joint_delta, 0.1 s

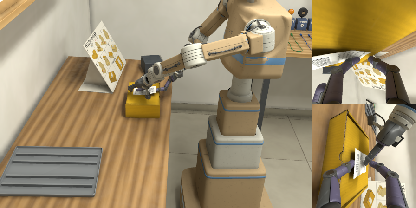R joints 35 21 -89 101 37 -44 49, 449 -4 113, 80 45 -39, 45 -2 89, 34, tips 0 -30 146, 0 21 146. L joints 81 13 -123 69 -6 0 -7, 543 8 91, 40 -63 -67, 89 43 14, 19, tips 0 18 146, 0 -18 146. Torso joints 558. Base. Camera 548 1854 1048, -5 -87 -49, -100 4 3

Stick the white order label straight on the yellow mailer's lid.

R495504495521514490484499t500502499i500500500 L492491495488497495497511t500500500i500490504 B500500500
